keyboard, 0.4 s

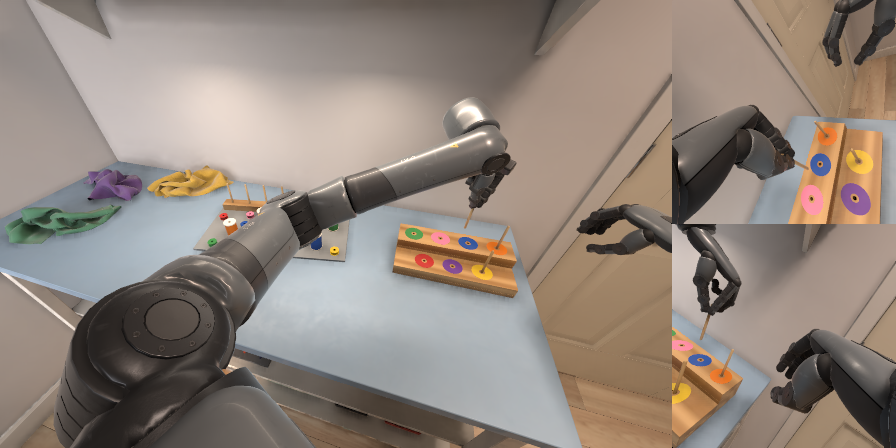R 525 369 396, -18 87 47, 7 -46 88, 23, tips 17 27 123, 25 66 125, 6 66 125, -14 67 121. L 331 355 508, 1 100 2, -85 2 -53, 0, tips 17 -38 124, 24 -49 124, 6 -51 125, -13 -40 64. Base. Head 41 40. Camera 548, 0 64 77, 100 0 0

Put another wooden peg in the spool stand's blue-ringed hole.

L> d16 f28 s8
